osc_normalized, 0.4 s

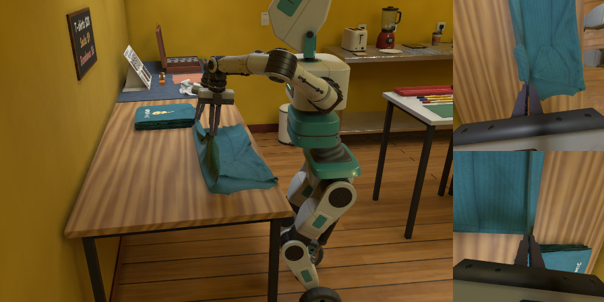R 561 -315 79, 30 4 -95, 94 13 31, 5. L 461 200 194, 11 1 -99, -98 -14 -11, 5. Base. Camera 405 1576 734, 0 -91 -41, -100 0 -2

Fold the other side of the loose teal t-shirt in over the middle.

[0.115, -0.001, 0.000, 0.000, 0.000, 0.000, 1.00, 0.114, 0.002, 0.003, 0.000, 0.000, 0.000, 0.90, -0.124, 0.000, 0.000]
